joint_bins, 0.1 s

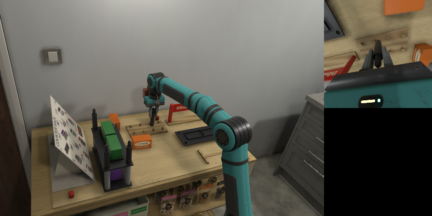R joints -19 18 79 0 83 11, 796 249 144, 0 1 -100, -13 99 1, 24. Camera -411 614 985, 80 -28 -53, -26 -96 10

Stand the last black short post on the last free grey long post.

123 128 124 128 132 133 39
